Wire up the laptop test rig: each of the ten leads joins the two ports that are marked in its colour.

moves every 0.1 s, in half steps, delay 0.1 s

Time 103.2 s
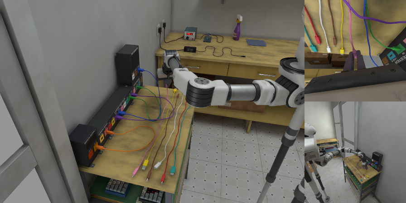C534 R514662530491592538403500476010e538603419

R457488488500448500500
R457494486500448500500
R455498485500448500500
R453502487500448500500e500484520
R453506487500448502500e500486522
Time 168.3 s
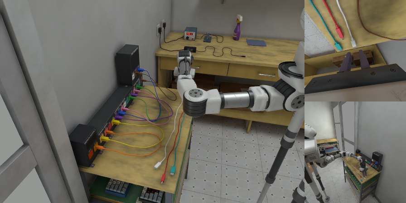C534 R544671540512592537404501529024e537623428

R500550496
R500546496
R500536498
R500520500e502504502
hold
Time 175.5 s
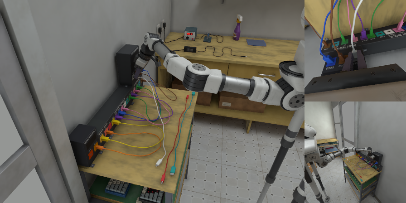C534 R474647528462592511472500404013e538602442

hold
hold
hold
R502490498
R506474497500500500504
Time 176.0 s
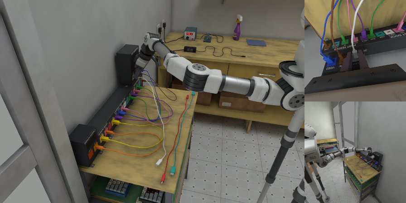C534 R474646527462592511472500404020e538602441

R512464479500498500500
R521460452500492500500
R524472420500484500500e502476426
R527494394500474500500e506482404
R527512380500466498500e511492397
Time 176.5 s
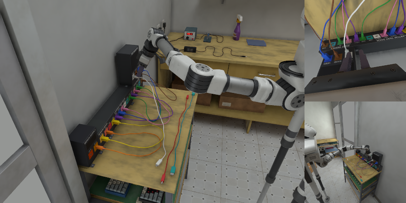C534 R480639512461592506483500401024e539597426

R527522376500460498500e516498399
R527526374500454498500e520500408
R527526374500450498500e523500414
R527526374498448498500e526500420
R527526374498448498500e530502423
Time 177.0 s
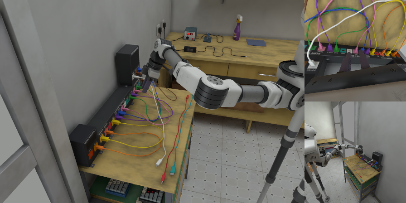C534 R487645479462592490524500403024e545597401

R527526374500448498500e534504423
R527526374500448498500e538504424
R529526374498450498500e539506430
R529526376498452500500e543508430
R529526376500456500500e549508431
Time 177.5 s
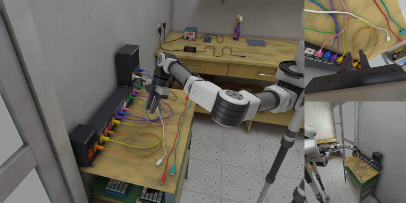C534 R495652446470592474565500424024e555598381

R529524376500460498500e556508429
R529526378500468498500e559512432
R528530382498476500500e565514432
R523536394498486500500e565518438
R515542411e555520451
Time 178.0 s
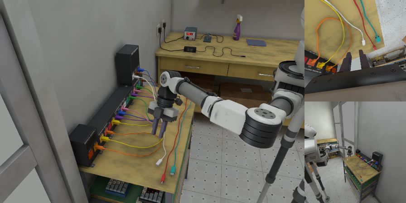C534 R502659415478592467583500444024e572602363

R508546443e535522469
R501542474e511520489
R497528494
R498512500
hold
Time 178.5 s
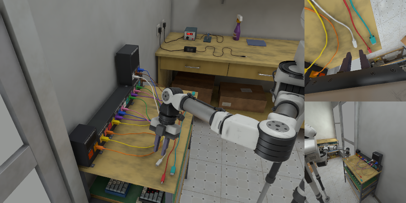C534 R503668407479592467583499444024e576606359

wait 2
R500502500
R500512500
R500526498
R500540498
R500548496502502500500
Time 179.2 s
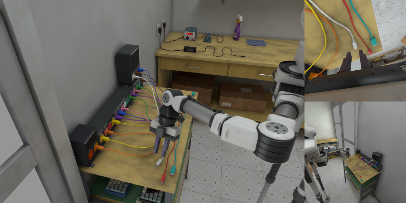C534 R503671407479592467583499444024e576608359

R500546498e502520496
R500536498500500500500
R500520502
hold
R500502500
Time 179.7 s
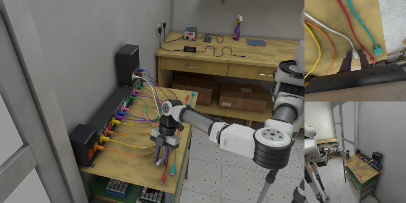C534 R503680406479592468583499444024e576613359

R500502500500500500476
hold
hold
hold
hold
hold
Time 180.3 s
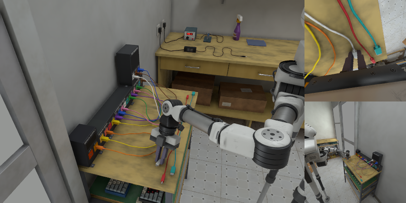C534 R503680406479592468583499444013e576613359

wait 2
R502486502
R504466504
R507438513500506500500e504466500
R511422529500514500500e502454504
R520422562500526500500e493458511
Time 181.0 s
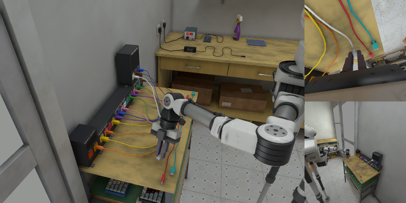C534 R505669410477592469580500440013e576606359

R525436593500536500500e478468522
R526462613500544500500e465482531
R526482621500550500500e458490536
R517496622500552500500e451498543
R506498621500552500500e447504549
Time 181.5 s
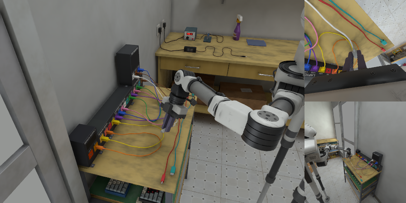C534 R511660438466592480549499413013e567601367

R488500617500552500500e446504553
R472500612502554500500e450506555
R451500605502554500500e452510557
R433500602500552500500e451514561
R418502596500548500500e453516565
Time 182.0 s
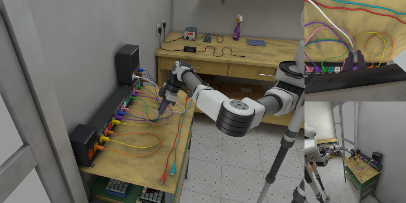C534 R501660468462592498502499400013e553603383

R408504589502546500500e457520568
R401512582502538500500e458524574
R402522574500528502500e459528582
R414540555500516502500e468530571
R428550533
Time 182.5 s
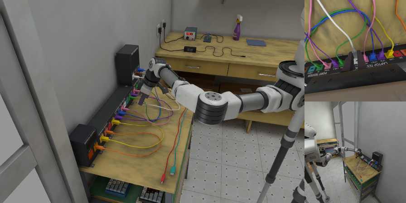C534 R479663488464593510473499404013e544608400

R442536516
R457518508
R476504503
hold
hold
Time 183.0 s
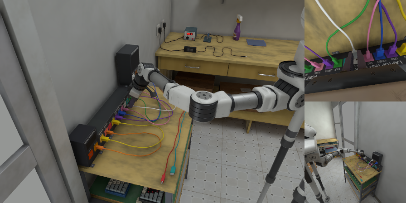C534 R468670492463592511472500404013e540614410

hold
R496500500
R492500499
R492500501
R492500503
R490500503
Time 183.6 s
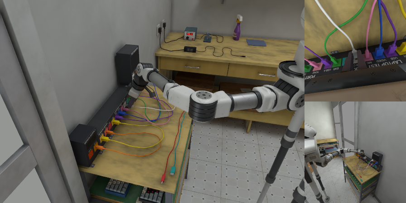C534 R467670491463592511472500404013e540614411

R490500503
R490500501
R488500503
R488500503
hold
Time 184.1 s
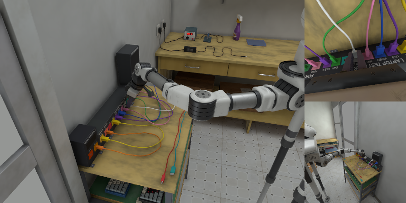C534 R465669492464593510472500404013e539614413

hold
R486500501501498506500
R482500500501498508500
R480498500503500508500
R480498500503500508500
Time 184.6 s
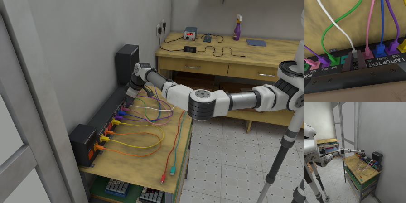C534 R464670492463592511472500404013e539615413

hold
hold
R492498499500498504500e500492500
R500500498500500500500e500492498
R502500498500500500500
hold
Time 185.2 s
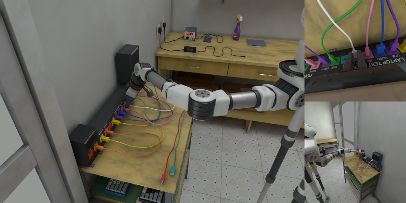C534 R464670492463592511472500404013e539614413

hold
R500500498498500500510
R500500498498500500507
hold
hold
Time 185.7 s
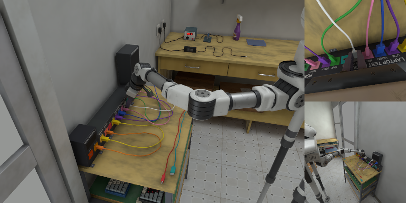C534 R464670492463592510472499404015e539614413

R502496500
R506484499
R511468493502498500500
R519456468502490500500
R530452441500482500503e518466446
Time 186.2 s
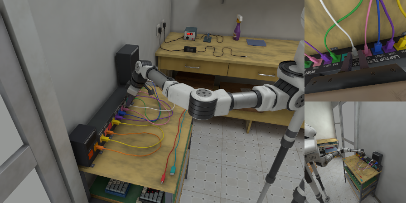C534 R466664489462592510475500403020e540611409

R539464412500468500500e528464426
R543482392500454500500e535476417
R542496388500448498500e534484427
R539498395500446498503e533488437
R536502401500446498500e532490445
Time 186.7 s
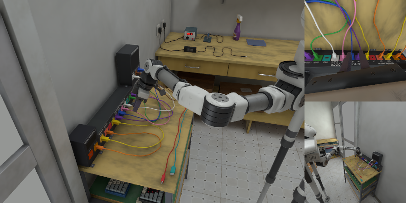C534 R477659463461592495514500401023e549605390

R534502405500446500500e531488451
R534504407500446500500e528490459
R534502409500446498500e528492461
R535502411500446498500e528496463
R537500411498446498500e530494463
